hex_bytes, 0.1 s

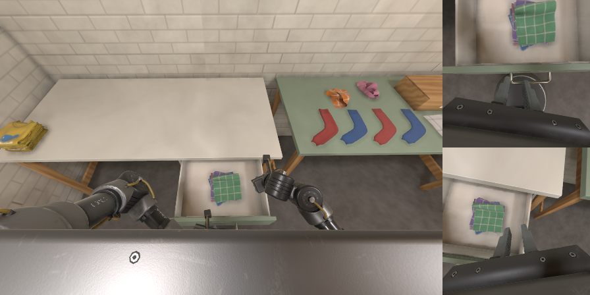R 173 668 276, -2 87 49, 91 -18 36, 22. L -48 773 96, 1 91 41, 97 9 -22, 26. Base. Head 0 57. Camera 1593, 0 84 54, 100 0 0

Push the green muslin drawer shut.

80C86E7C47E88218D9C0B7CA81286D80A82A78AC2D800800800800800
